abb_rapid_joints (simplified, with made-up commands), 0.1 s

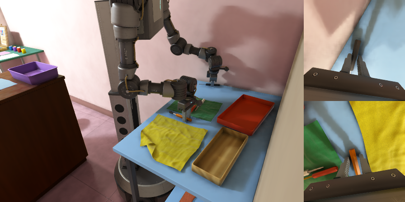R joints -10 1 -9 101 -51 -91 -90, 299 -153 16, 0 1 -100, -49 -87 -1, 30. L joints 17 16 -22 74 -54 -90 -113, 459 308 19, 2 36 -93, -5 -93 -37, 19. Torso joints 923. Base. Camera 339 -1032 623, -22 84 -49, 97 22 -7
T_ROB_R: MoveAbsJ [-10.4,0.6,-9.3,100.9,-51.1,-90.9,-90.3], v10, fine, tool0;
T_ROB_R: g_MoveTo 30.3;
T_ROB_L: MoveAbsJ [17.3,15.8,-21.9,73.8,-53.8,-90.2,-112.8], v10, fine, tool0;
T_ROB_L: g_MoveTo 18.6;
Set_torso [923.4];
Set_base [0.0,0.0,0.0];

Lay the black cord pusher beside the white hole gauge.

T_ROB_R: MoveAbsJ [-10.3,0.6,-9.3,101.0,-51.1,-91.1,-90.4], v10, fine, tool0;
T_ROB_R: g_MoveTo 0.3;
T_ROB_L: MoveAbsJ [17.6,16.3,-22.9,73.4,-53.3,-89.7,-112.5], v40, fine, tool0;
T_ROB_L: g_MoveTo 0.2;
Set_base [-0.1,0.0,0.0];
